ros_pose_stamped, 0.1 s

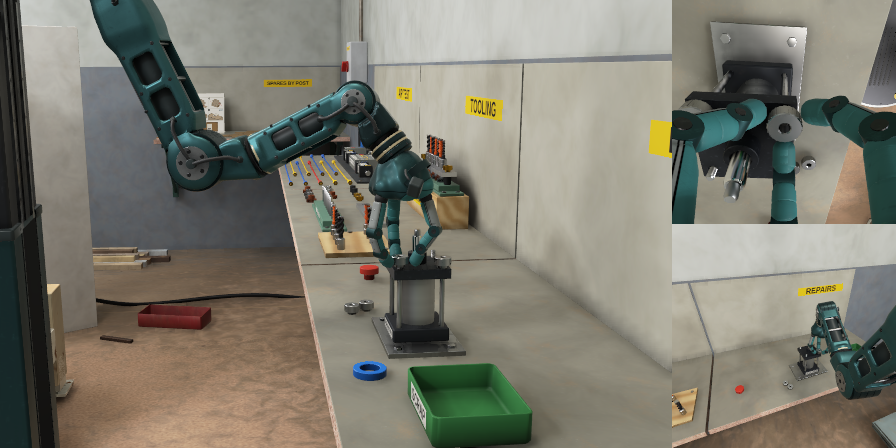R 505 -153 147, 0 0 -100, -85 53 0, 31, tips 0 -24 153, 20 12 153, -20 12 153. Base. Camera 193 -1298 433, 18 96 -20, 98 -18 -1
pose: {position: {x: 0.5055, y: -0.1532, z: 0.1473}, orientation: {x: 0.485, y: -0.875, z: 0.000, w: 0.001}}
gripper: {position: 0.0306}
thumb: {thumb_x: 0.0000, thumb_y: -0.0239, thumb_z: 0.1526}
index: {index_x: 0.0204, index_y: 0.0118, index_z: 0.1527}
middle: {middle_x: -0.0203, middle_y: 0.0117, middle_z: 0.1528}
base: {forward: 0.0000, left: 0.0000, turn_left: 0.000}

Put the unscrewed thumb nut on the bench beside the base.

pose: {position: {x: 0.5050, y: -0.1534, z: 0.1474}, orientation: {x: 0.485, y: -0.875, z: 0.000, w: 0.001}}
gripper: {position: 0.0213}
thumb: {thumb_x: 0.0000, thumb_y: -0.0189, thumb_z: 0.1526}
index: {index_x: 0.0154, index_y: 0.0088, index_z: 0.1527}
middle: {middle_x: -0.0153, middle_y: 0.0087, middle_z: 0.1528}
base: {forward: 0.0002, left: 0.0000, turn_left: 0.000}
